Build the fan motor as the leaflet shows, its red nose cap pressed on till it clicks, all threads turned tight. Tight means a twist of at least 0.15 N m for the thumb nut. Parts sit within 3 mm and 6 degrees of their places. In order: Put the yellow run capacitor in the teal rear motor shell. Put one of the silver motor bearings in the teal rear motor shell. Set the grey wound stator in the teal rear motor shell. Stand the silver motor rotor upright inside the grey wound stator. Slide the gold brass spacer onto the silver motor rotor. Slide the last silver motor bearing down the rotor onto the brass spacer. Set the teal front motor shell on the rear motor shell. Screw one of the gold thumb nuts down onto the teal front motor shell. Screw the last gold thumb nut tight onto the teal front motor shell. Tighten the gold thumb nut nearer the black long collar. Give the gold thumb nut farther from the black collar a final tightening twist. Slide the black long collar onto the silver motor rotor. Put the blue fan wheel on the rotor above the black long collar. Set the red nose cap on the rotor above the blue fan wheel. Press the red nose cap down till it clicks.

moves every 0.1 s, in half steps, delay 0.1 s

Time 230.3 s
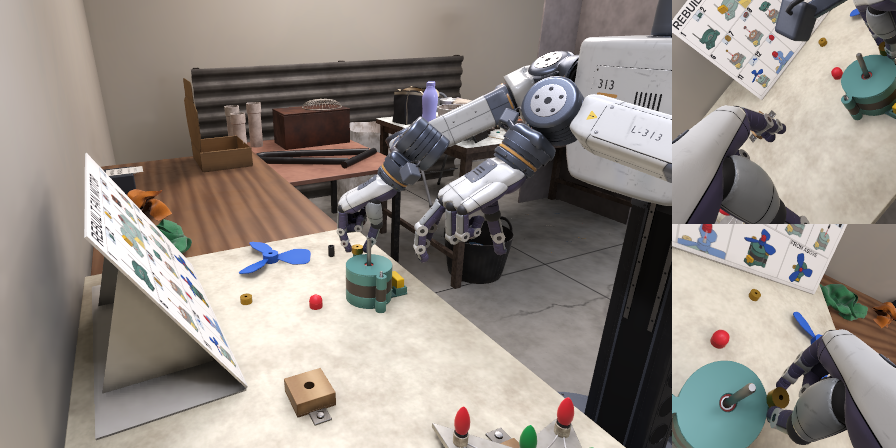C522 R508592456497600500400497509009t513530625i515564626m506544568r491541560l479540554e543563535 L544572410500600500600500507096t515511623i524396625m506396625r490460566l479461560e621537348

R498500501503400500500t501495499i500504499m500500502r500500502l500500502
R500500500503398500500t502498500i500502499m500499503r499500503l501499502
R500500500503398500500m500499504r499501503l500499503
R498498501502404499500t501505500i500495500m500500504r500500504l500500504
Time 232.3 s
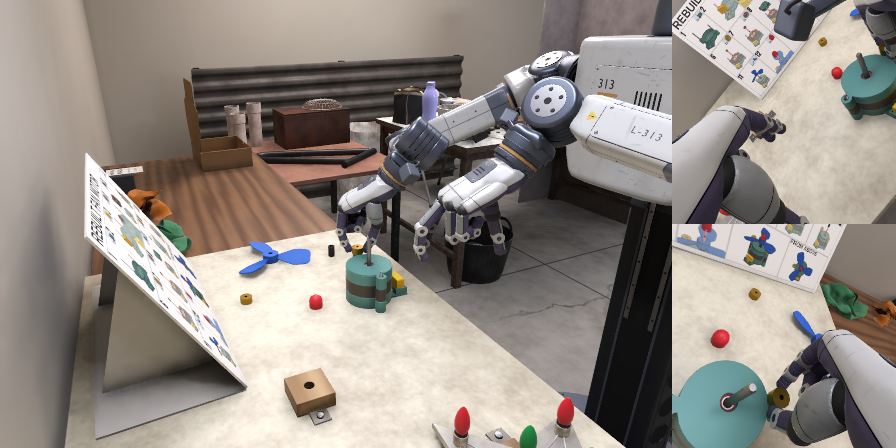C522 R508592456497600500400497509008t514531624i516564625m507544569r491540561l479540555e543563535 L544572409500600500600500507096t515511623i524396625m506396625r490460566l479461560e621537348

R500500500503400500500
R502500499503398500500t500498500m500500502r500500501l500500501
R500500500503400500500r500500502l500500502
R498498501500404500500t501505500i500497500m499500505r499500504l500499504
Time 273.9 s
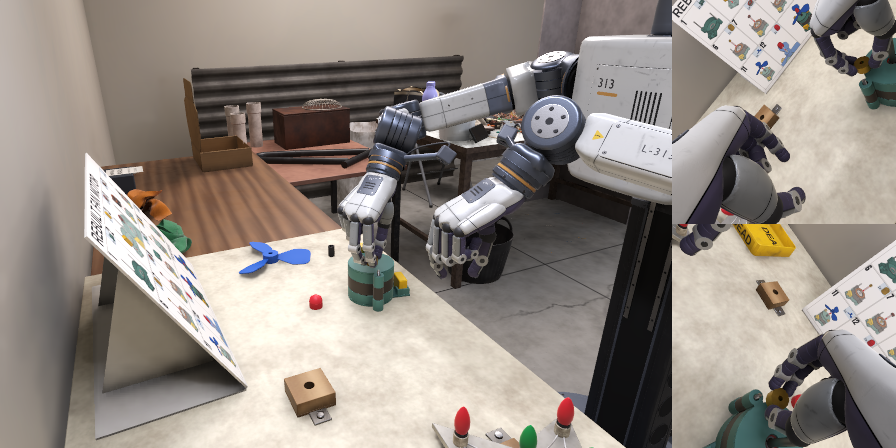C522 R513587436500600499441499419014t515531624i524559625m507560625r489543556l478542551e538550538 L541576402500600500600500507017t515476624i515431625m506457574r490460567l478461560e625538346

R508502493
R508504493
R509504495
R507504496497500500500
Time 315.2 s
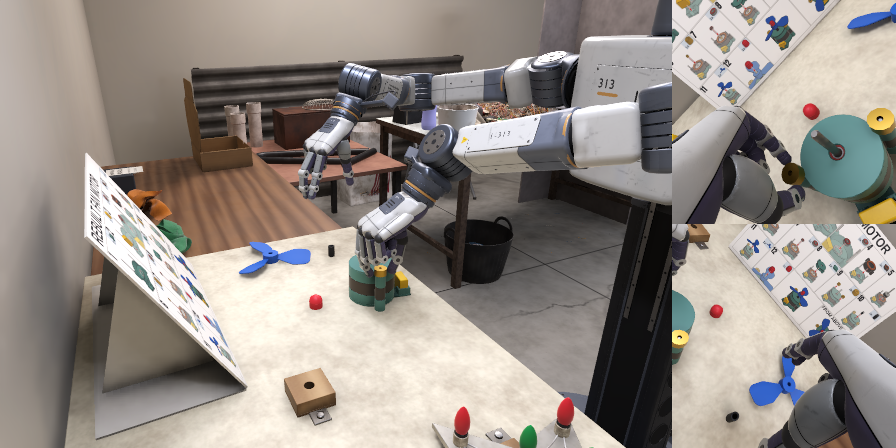C522 R495572487500600500428499431096t515489624i523604625m507604626r490540566l479538559e552537576 L516592433500600500595500532013t516474624i516434625m507456569r490460561l478460555e591522378

L500500500500414500500i499501500m499500504r500500504l501501503
L501500502499430498500t500496500i500505500
L501502502499456498500t500500501
Lt500501500i500506500
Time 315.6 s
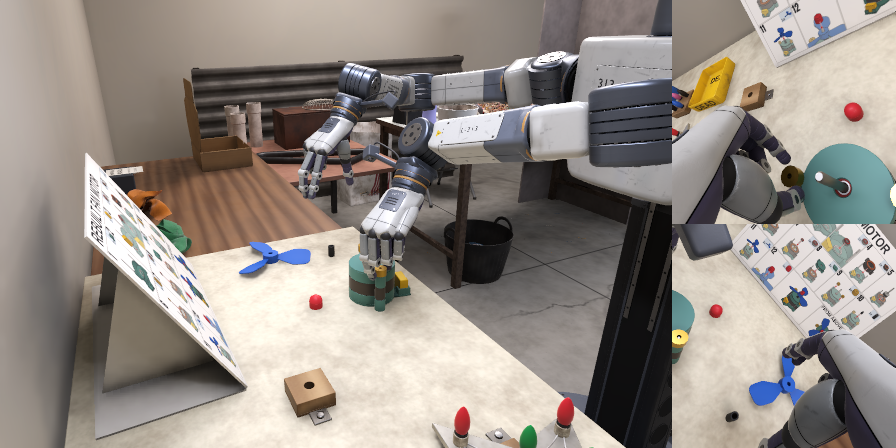C522 R495572488500600499428499431096t515489624i523604625m507604626r490540566l479538559e552537576 L517591433500600500561500579013t515474624i515435626m506457573r490460565l479461559e584524391

L500500500500502500500i500505500
L500500500500522500500i500506500
L500500500500540500500t501495499i501505498
L500500500502558499500t501489498i502509496m500500497r500499498l500499498e519484455
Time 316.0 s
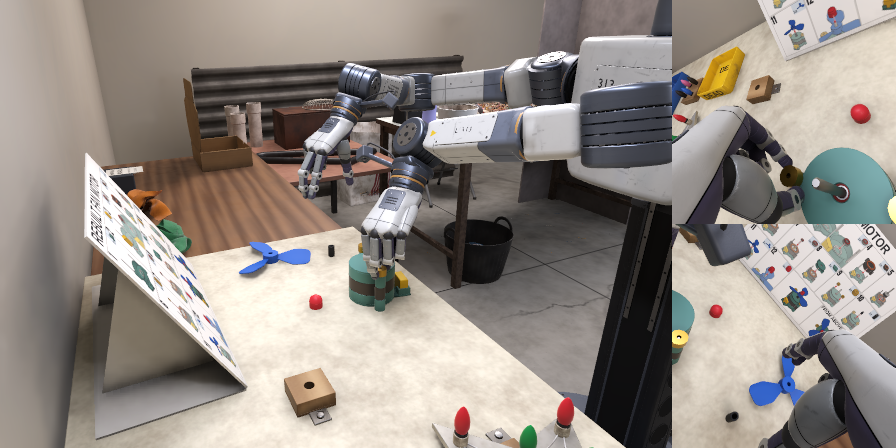C522 R495572488500600499428499431096t515489624i523604625m507604626r490540566l479538559e552537576 L516591433500600500560500580012t515475624i515439626m506457574r490460566l479461559e584525391

L501502502502574499500t501484496i502514494r500500497l501500497
L501500502500584500500i502514495m500500497l501500497
L501500502500588500500t500487497m500500497r500500497l501500497e537492436
L500500500500588500500i502513495m500500497r500500497
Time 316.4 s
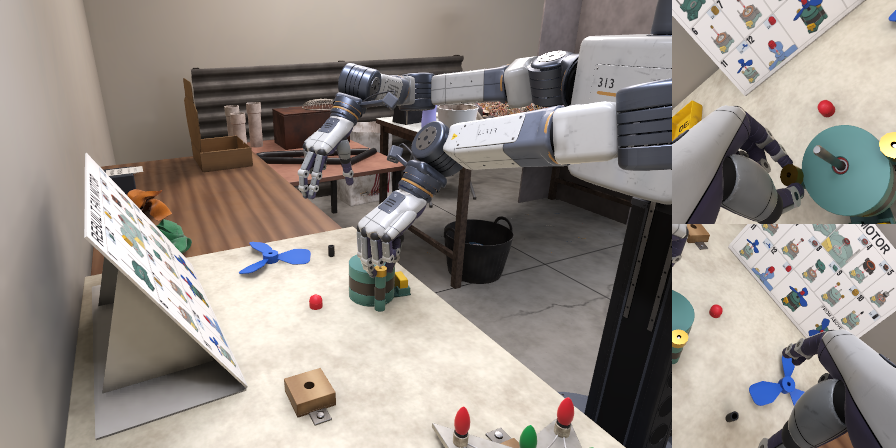C522 R495572488500600499428499431096t515489624i523604625m507604626r490540566l479538559e552537576 L516592434500600500592500540008t516471624i516440625m506456571r491460563l479461557e590522380

L502500499502586499500m500500497r500500497l500500498
L502500499502582499500i503514495m500500497r499500497l500500498e525498465
L502500499502574499500e517488480
L502500499501560502500t500492498i502511497m500500498r500500498
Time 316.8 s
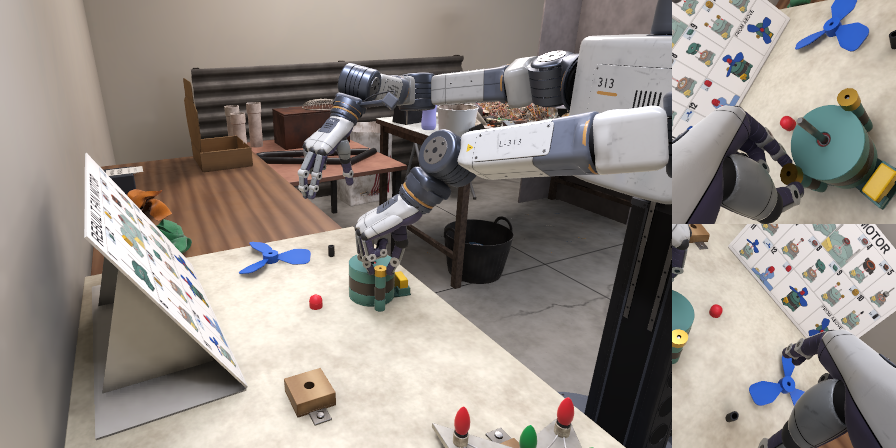C522 R495572488500600499428499431096t515489624i523604625m507604626r490540566l479538559e552537576 L516592434501600499598499478008t516470624i516439625m506456568r491460560l479461554e596522370

L502500499501518502500t500497499i500504499m500500501r501500500e503494495
Re501490502 L503500500502470499500t499501500i499499500r501500501l500500501
L503502500500436497500t498503500i499497500e491510511
Re500506500 L502502499500418500500t499504500i499498499
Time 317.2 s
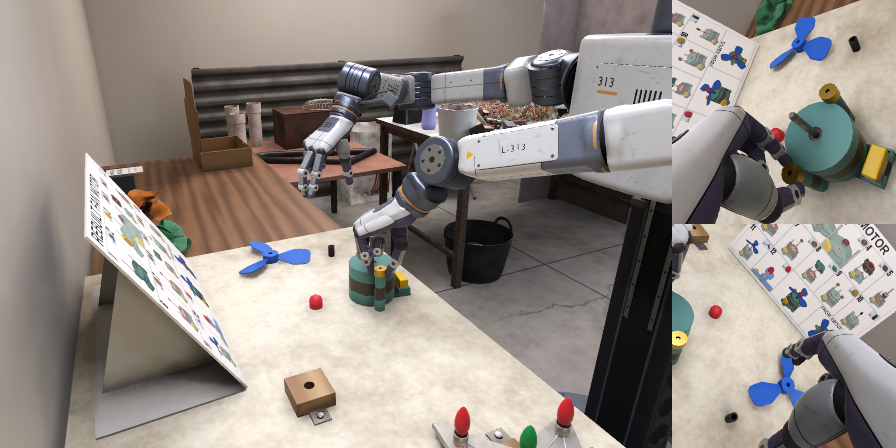C522 R495572487500600499428499431096t515490624i523604625m507605626r490540566l479538559e552537576 L516591434500600500593500464009t516471624i516437626m506456568r491460559l479461553e596519370

L499500498498410501500t500502500
L497500500498408501500e465498554
L497496503498408501500t500499500
L498498501498408501500i500498500m500500502r499500502l500500502
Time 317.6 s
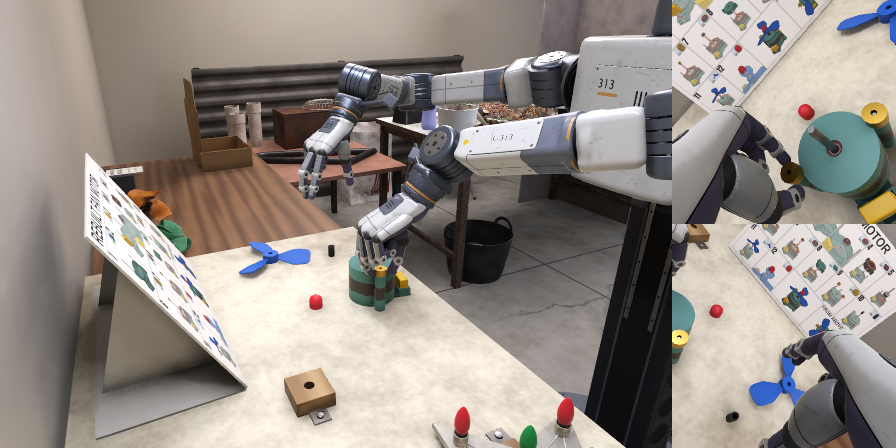C522 R495572487500600500428499431096t515490624i523604625m507605626r490540566l479538559e552537576 L517592433500600500597500526013t516474624i515435625m506456568r491460560l479461554e591522376

L500500500500410500500e463512574
L500500500500416500500m500500502
L501500502499446498500t501500500m500500502r500500502l500500501
hold
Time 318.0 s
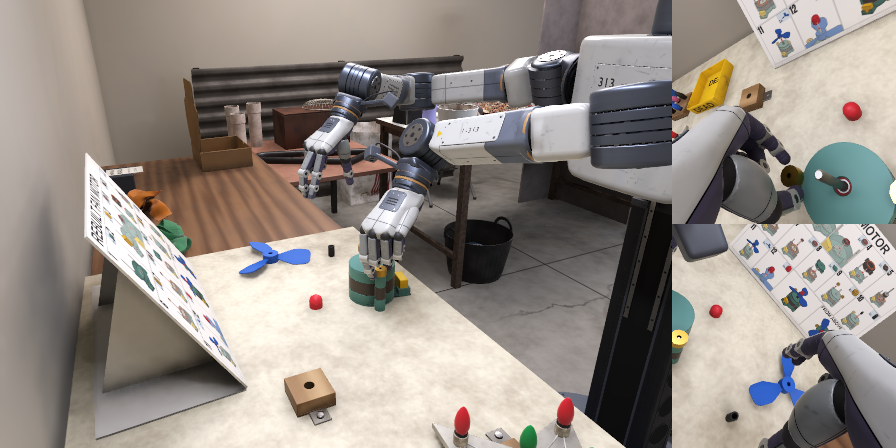C522 R495572488500600499428499431096t515490624i523604625m507605626r490540566l479538559e552537576 L516591433499600500561500579014t515474624i515434625m506456570r490460562l479461556e584525391

L500500500
Ll501500501
Lt500496500i500503500m500500503r500499503l500500503
Ll500500503
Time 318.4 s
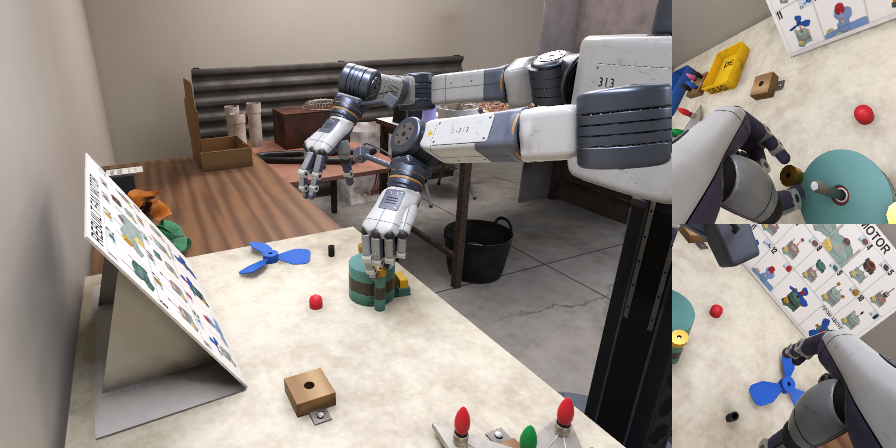C522 R495572488500600499428499431096t515490624i523604625m507605626r490540566l479538559e552537576 L517592434500600500554500584014t516474624i515433625m506456571r490461563l479461557e583526393

L500500500500502500500t499501500i500503500
L500500500500506500500i500504500
L500500497500512500500
L500500500500528500500i500504500
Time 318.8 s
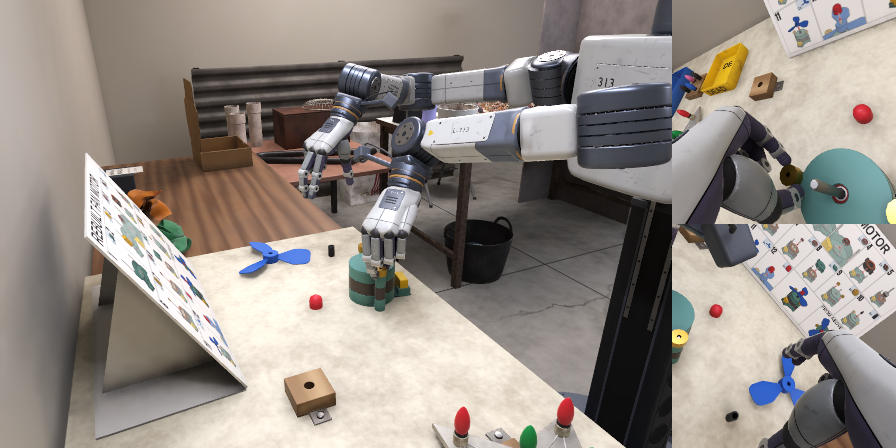C522 R495572488500600499428499431096t515490624i523604625m507605626r490540566l479538559e552537576 L517591434500600500555500583012t515473624i515437625m506456574r490460566l478461560e584525393

L500500500500546500500i500504500
L500500500502566499500t500497499i500503499e525486444
L502500499502580499500t501491498i501508497m500500498r500500498l500500498
L503500500500586500500t501486497i502512496m500500497r500500497l501500497e536488435
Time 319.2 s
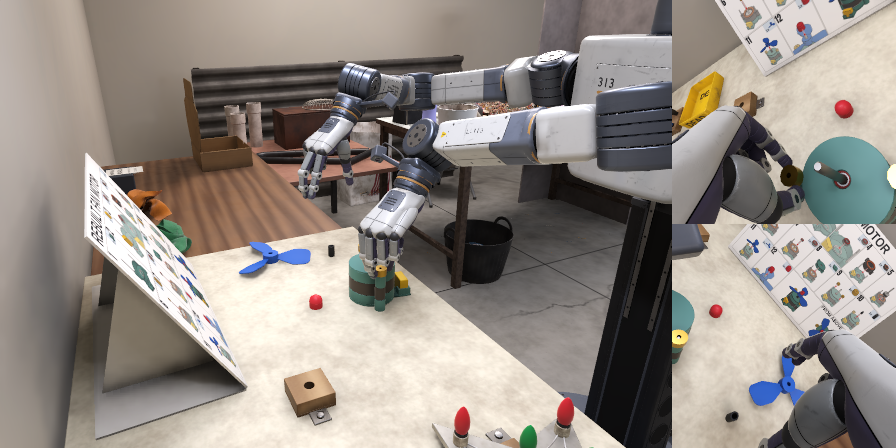C522 R495572488500600499428499431096t515489624i523604625m507605626r490540566l479538559e552537576 L516592434501600500579500561011t515474624i515439626m506456574r490460566l478461560e587524385

L501500502500586500500i502513496m500500497
L501500502502586499500m500500497r500500497l501499497e534496450
L500500500503586500500i502514495m500500497r499500497
L502500499503580500500m500500497l500500498e522496468
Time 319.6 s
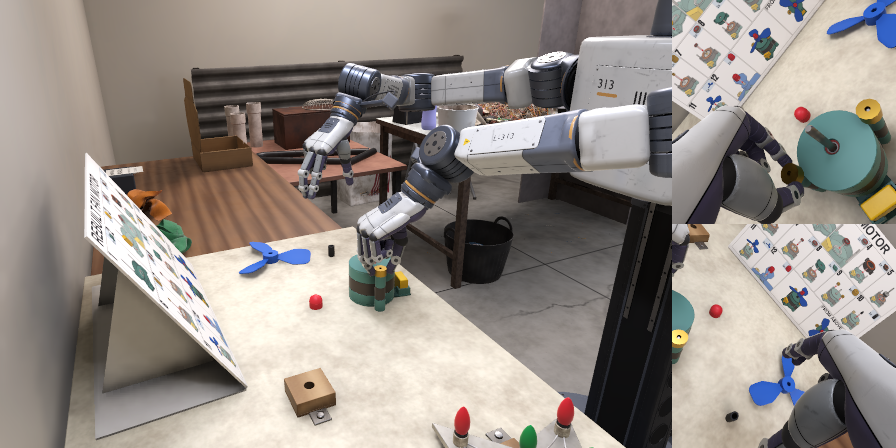C522 R495572488500600499428499431096t515489624i523604625m507605626r490540566l479538559e552538576 L516592434501600499600499503008t516470624i515439625m506456571r491460563l479461556e594522373

L502500499502572499500m500500497r500500497l500500498
L502500499500542500500t499495499i501508498m500500499r500500499l500500499e506494492
Re499508498 L502500499500492500500t499500500i500501500m500500502r500500501l500500501
L502502499502452499500t500502500i500498500m500500502e495500507
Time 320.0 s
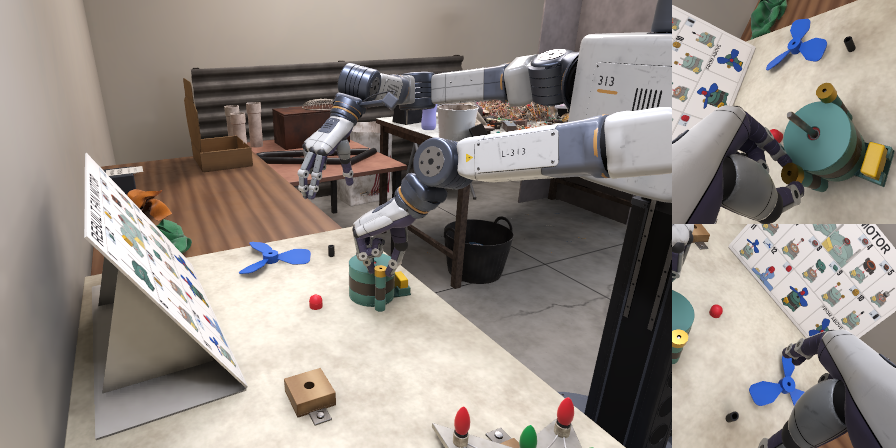C522 R495572488500600499428500431096t515490624i523604625m507605626r490540566l479538559e553537576 L516591434500600499589500455008t516470624i515439625m507456567r490460560l479460554e597521369

L502502499502428499500t500504500i500497500e486512517
L500500500500416500500
L498500501498414501500t501500500
L498498501498414501500t500499500i500497500m500500501r500500501
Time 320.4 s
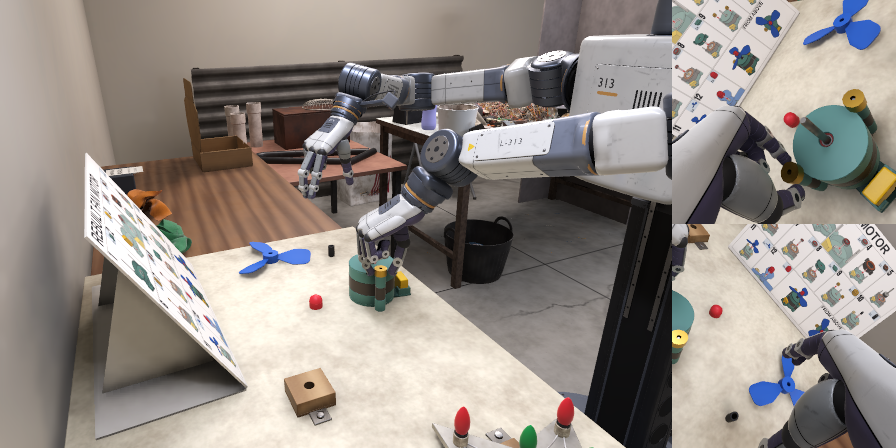C522 R495572487500600499428499431096t515490624i523604625m507605626r490540566l479538559e552537576 L517592433501600500600499500013t516474624i515435626m507456569r490460561l478460555e594522372

L498500501500414500500m500500502r500500502l500500502e464504560
L500502500499414498500t499500500m500501503
L500500500499414498500m500500502r500500502
L501500502497428500500t499501500i500506499m499501503r500500503l501501503e471512564
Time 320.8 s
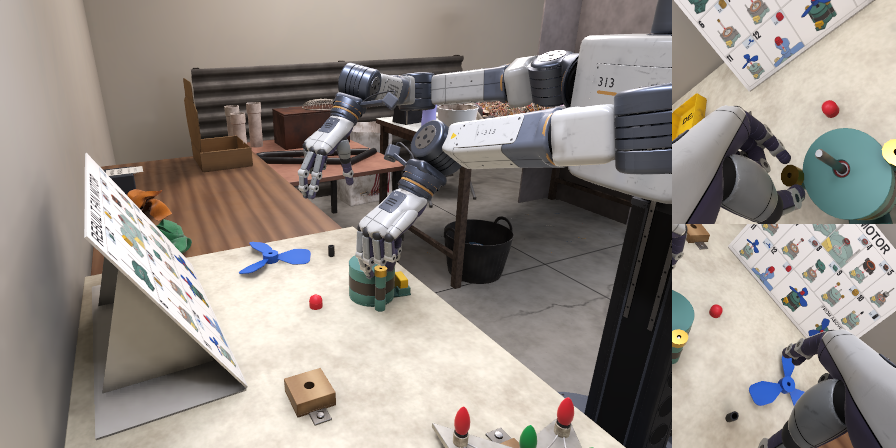C522 R495572488500600499428499431096t515490624i523604625m507605626r490540566l479538559e552537576 L516591433500600500581500558014t516474624i515433626m507456571r490460563l478460557e587524384

L500500503497454500500
L500502500499478498500i500506500
L500502500502498499500i500504500
L502500499500520500500i500504500
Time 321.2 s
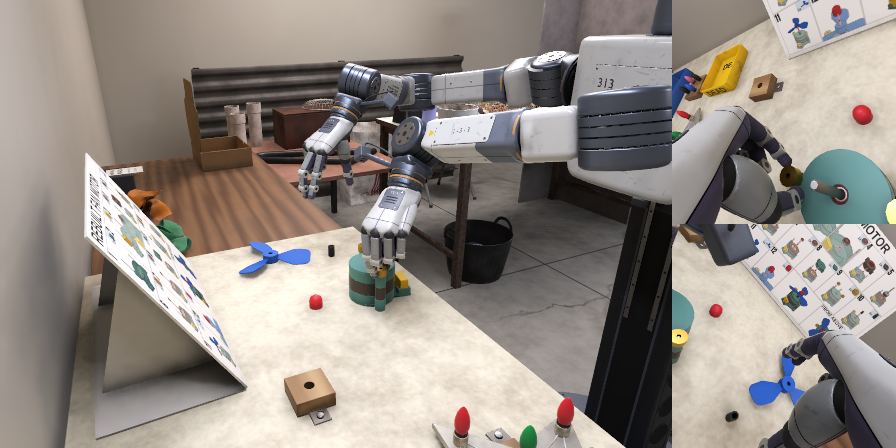C522 R495572488500600499428499431096t515490624i523604625m507605626r490540566l479538559e552537576 L516591434500600500554500584012t515474624i516438625m506457574r490460566l479461559e584526393

L500500500500540500500t500497500i500503499
L501500502500558500500t501492499i501507498m500499498r500500498l500499499e519484455
L501500502500574500500t501487497i502512496m501500497r500500497l501500497
L502500499502584499500t501487496i502513495m501500497r500500497l501500497
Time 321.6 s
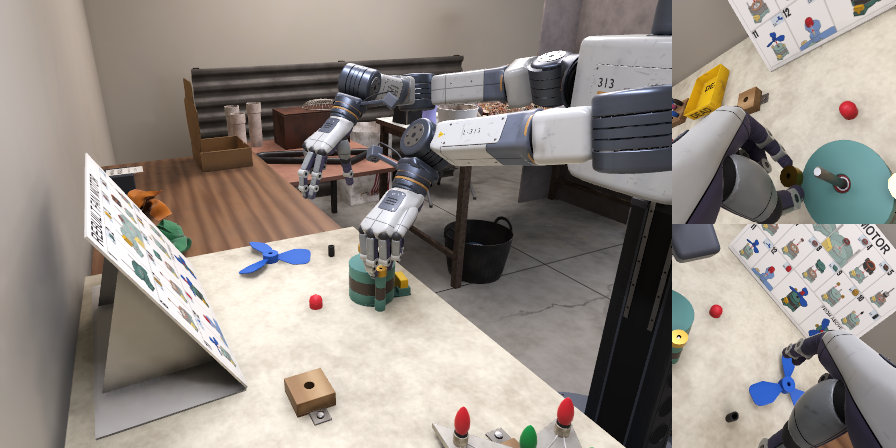C522 R495572488500600499428499431096t515489624i523604625m507605626r490540566l479538559e552537576 L516592434500600500574500567010t515473624i516440625m506457574r490460565l479461559e586524387

L502500499502586499500t500487497i502515495m500500497r500500497l501500497e536494437
L502500499500586500500i503515495m500500497r500500497l500500497
L503500500500586500500m500500497r500500497
L502500499502582499500m500500497r500500497l500500498e527498464
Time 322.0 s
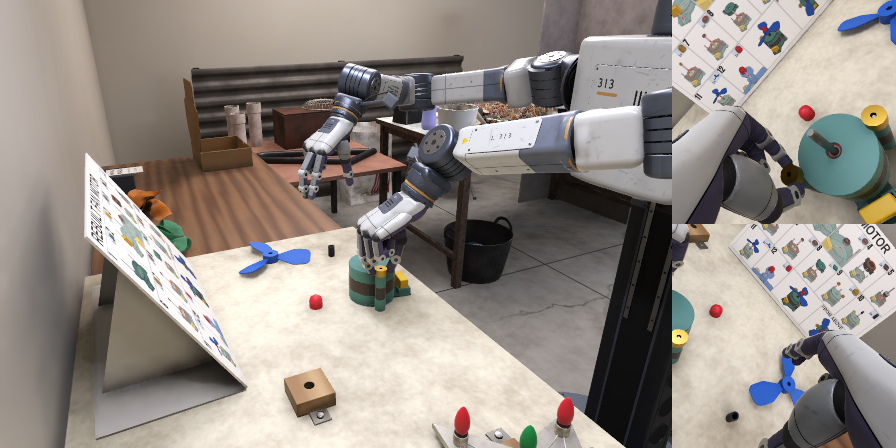C522 R495572488500600499428499431096t515490624i523604625m507605626r490540566l479538559e552537576 L516592434500600499599500511008t516471624i516440625m506456570r490460561l479461555e593523374

Re499498498 L502502499502576499500e517488477
L502500499503562500500t499492498i501512496m500500498l500500499
L502500499502520499500t499497499i500504499m500500501r500500501e503490497
L502502499502472499500t499501500i500499500l500500501
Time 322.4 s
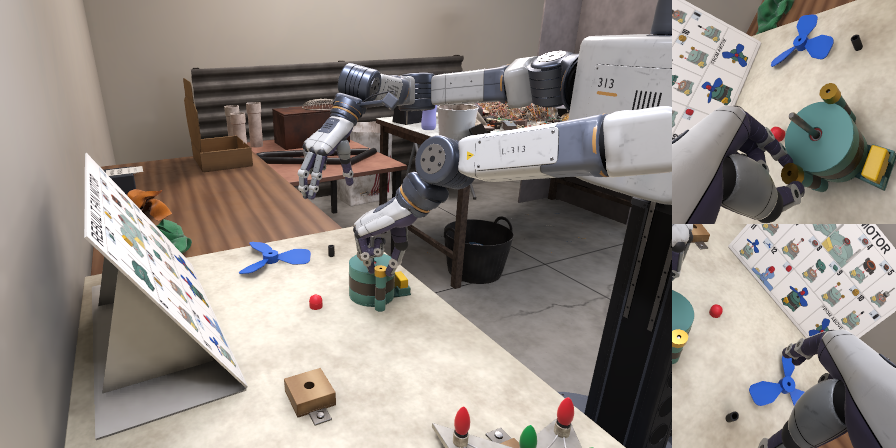C522 R495572488500600499428499431096t515490624i523604625m507605626r490540566l479538559e552537576 L516591434500600499590500457007t517470624i516439626m507456567r490460559l479461553e597522369

L503502500500438500500t499503500i501497500e492510509
L502500499500420500500t500504500i501496500
L499500498500414500500i500498500
L497498500500416500500t500501500
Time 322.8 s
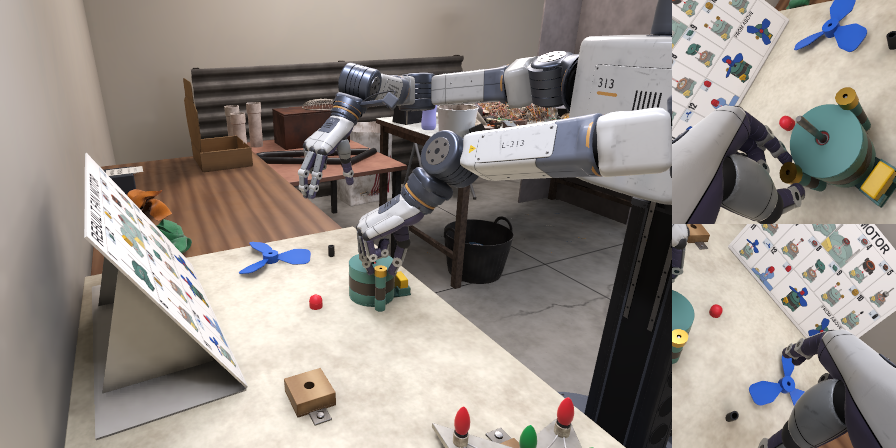C522 R495572488500600499428499431096t515490624i523604625m507605626r490540566l479538559e552537576 L517592434501600500600499492012t516473624i517435626m507456568r490460560l479461554e595523371

L497500503498416501500t499499500i499498500m500500503r500500502l500500502
L500500503498414501500t499499500m500500502r500499504l501501502e461506568
L500500503500414500500m500500502l501501502
L500500500499420498500t500496500i500507499m500500504r499500504l500500504
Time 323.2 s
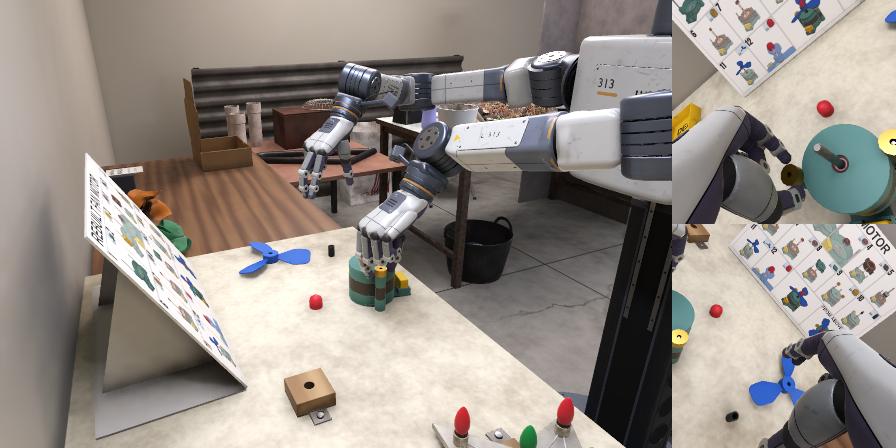C522 R495572488500600500428499431096t515490624i523604625m507605626r490540566l479538559e552537576 L517592434500600500585500553014t516474624i516433626m507456570r491460562l479461556e588525382

L500500500499440498500t500496500e478504554
L500500500499466498500t500501500r500500502
L500500500500490500500t500499500i499500500
L500502500500510500500t501493499i500504499m500500499r500500499l501500499
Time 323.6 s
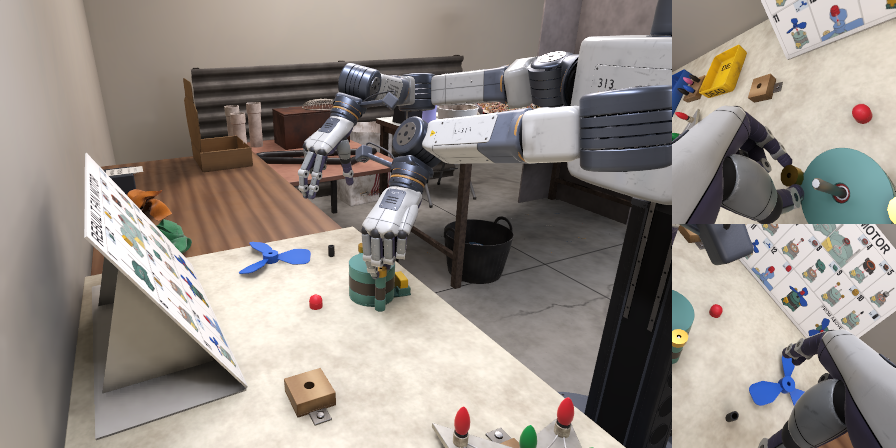C522 R495572488500600499428499431096t515489624i523604625m507605626r490540566l479538559e552537576 L517591434500600500555500584011t515473625i516438625m507456574r490460566l478461559e584526393

L500500500500530500500t501487497i501510497m500500497r500500497l501500497
L500500500500548500500t501485496i502514495
L500500500500566500500m500500497r500500497l501500497
L500500497502580499500i502512496m500500497r500500497l501499497e532486436
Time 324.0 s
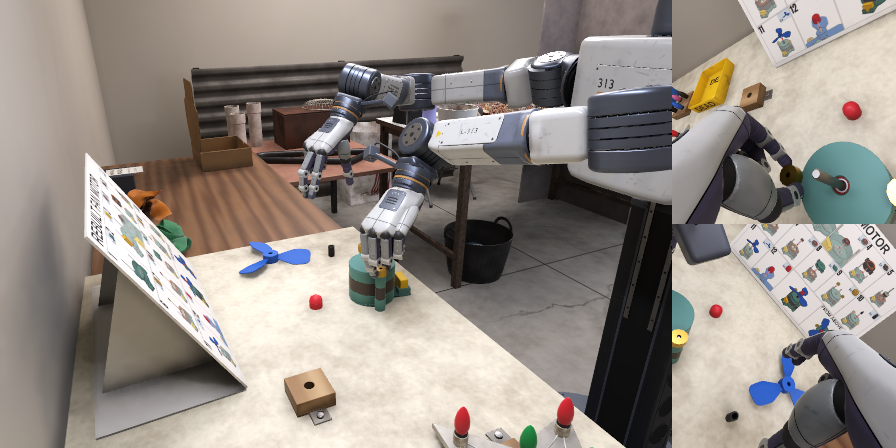C522 R495572488500600499428499431096t515490624i523604625m507605626r490540566l479538559e552537576 L517592434500600500570500572008t516471624i515439625m507456572r490460564l479461557e585525388

L500500497502588499500t500486496i502513496m500500497r500500497
L502500499500588500500m500500497r500500497l500500498
Re501500502 L500500500500586500500m500500497r500500497l500500498e535496449
L502500499502586499500t498486496i502514495m500500497
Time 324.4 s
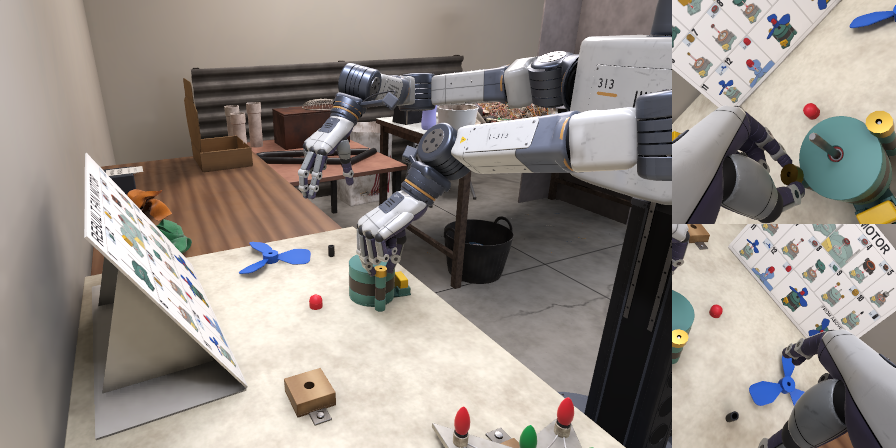C522 R495572488500600499428499431096t515490624i523604625m507605626r490540566l479538559e552537576 L517591434500600499598500519008t517470624i515439625m507456568r490460560l479460554e592524375

Re500500500 L502500499502582499500e524494469
Re500498500 L500500497503574500500t498487496m500500497r500499498l500499499e516494481
L500500497501544502500t499494498i501508498m500500499r500499499
L500500497500494500500t500501500i500501500m500500501r500500501l500500501
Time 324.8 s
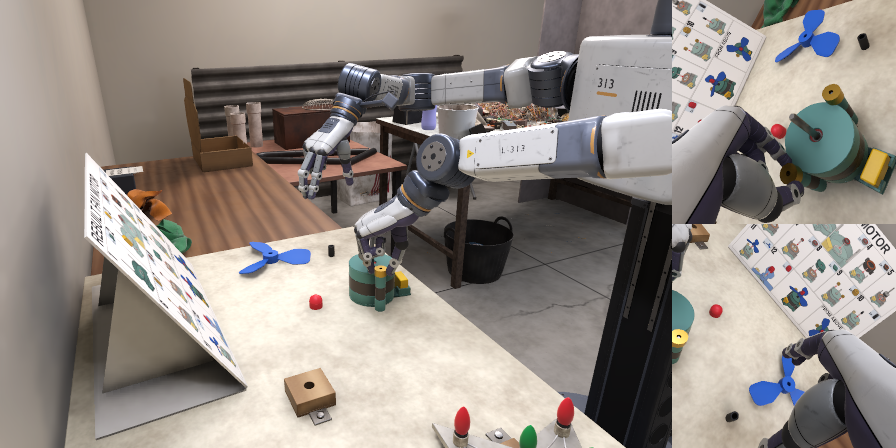C522 R495572488500600499428499431096t515489624i523604625m507605626r490540566l479538559e552537576 L517591434501600499592499461007t516470624i515438625m507456565r490460558l479460552e597522369

L502502499500452500500t501503500i500498500r500501501l500501501e492502509
L500502500500424500500t500504500i500497500e487512516
L500500500500412500500
L498498501500408500500t500501500
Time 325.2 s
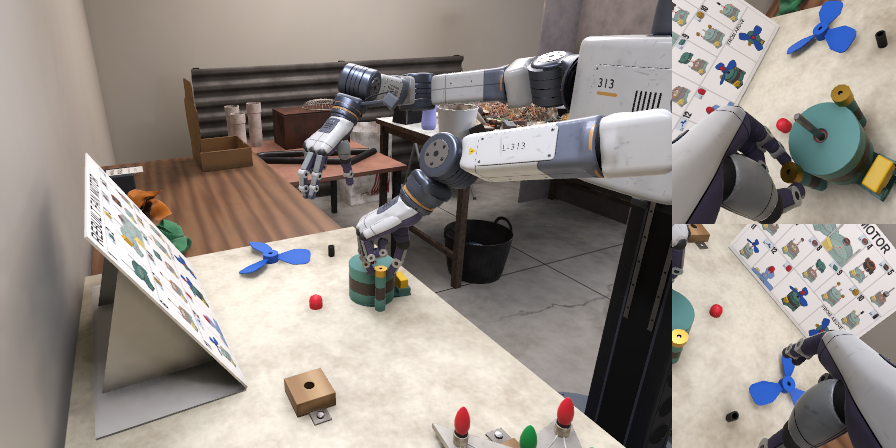C522 R495572488500600499428499431096t515489624i523604625m507605626r490540566l479538559e552537576 L517592433501600500599499485012t517472624i515435626m507456566r491460558l478460553e596523370

L498500501500408500500i500498500m500501503r500500503l500500502e462504560
L498500501498408501500t499500501m499500505r500500504
L498498501498410501500r500501503l500499504
L500498503499410498500t499500500m500499504r500500502l500500503e463510579
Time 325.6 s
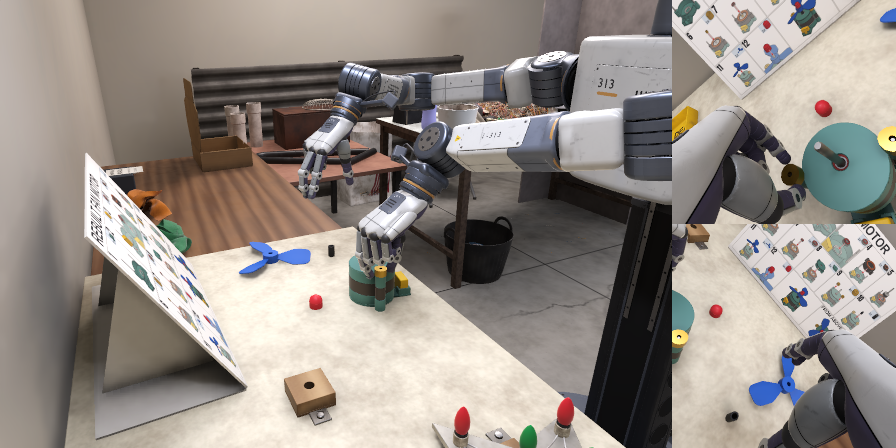C522 R495572488500600499428499431096t515490624i523604625m507605626r490540566l479538559e552537576 L517592433500600500586500550014t516474624i515433626m507457568r491460561l478461554e589525381

L501500502499428498500m500500502r500500502
L500500503499466498500m500500502l500500501
L501502502l501500501
Lm500500502r499499502l501501502
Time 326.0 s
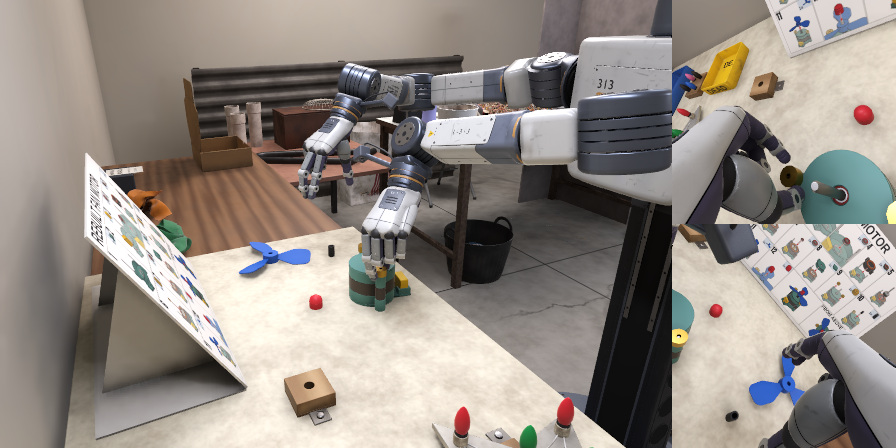C522 R495572488500600499428499431096t515489624i523604625m507605626r490540566l479538559e552537576 L516591434500600500553500585015t515474624i515432626m506456572r491461564l478460557e584527393

L500500500500500500500l500500501
L500500500t500495500i500506500r500499502l500500501
L500500500500502500500
L500500500500504500500t500495500i500506500
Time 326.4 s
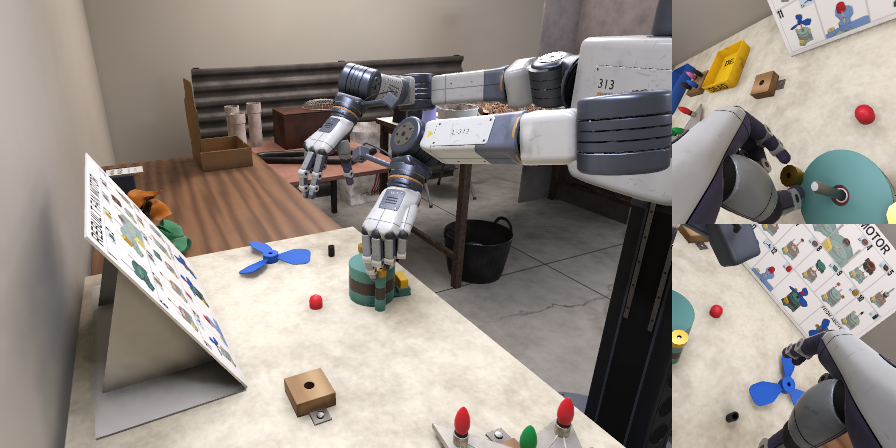C522 R495572488500600499428499431096t515490624i523604625m507605626r490540566l479538559e552537576 L517592434500600500553500585013t515473624i515434626m506456574r490460565l478461559e583527393

L502500499500508500500t500501500i501506500
L502500499500520500500t500497499i501504499
L500500500500538500500t500491498i501509497m500500498r500500498l500500499
L500502500500556500500t501484496i502513495m500500497r500500497l501500497
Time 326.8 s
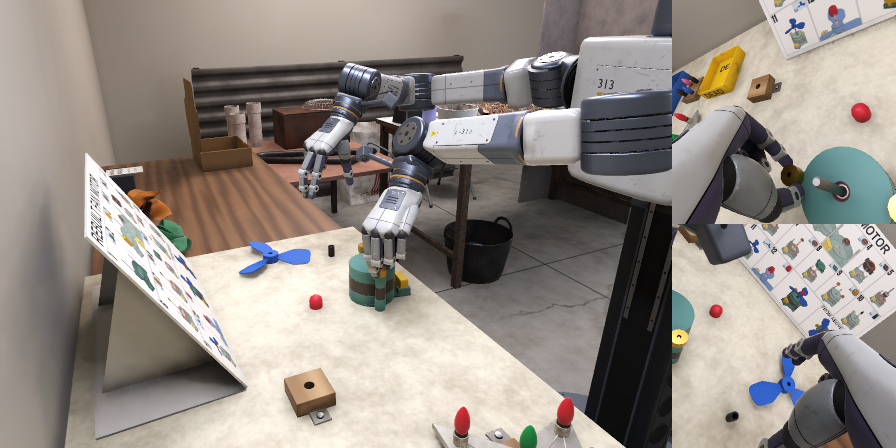C522 R495572488500600499428499431096t515490624i523604625m507605626r490540566l479538559e552537576 L517591433500600500559500581010t516472625i516439626m506456574r490460566l479461559e584527391

L500500500500572500500i502514495m500500497e527488442
L502500499500584500500t500484495i502515495m500500497r500500497l501499497
Re500500500 L502500499502586499500m500500497r500500497e536490437
L502500499502586499500m500500497l500500498
